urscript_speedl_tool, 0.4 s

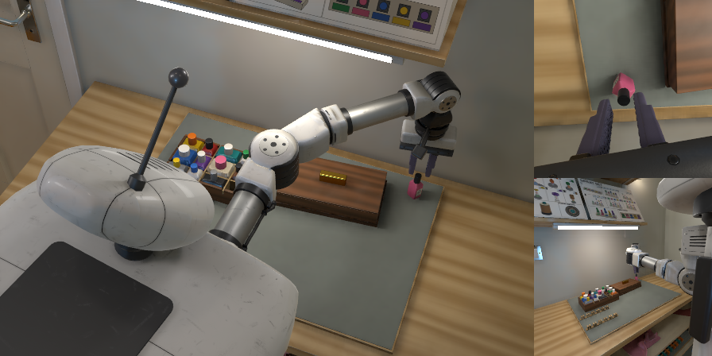R 350 1202 1097, 0 100 0, -98 0 20, 25. Base. Camera 1303, 1 75 66, 100 -1 0

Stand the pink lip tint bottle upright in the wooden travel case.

speedl(in_tool([-0.004, -0.001, 0.055, 0.01, -0.03, 0.00]), a=5)
rq_move(198)
set_base([0.000, 0.000, 0.000])
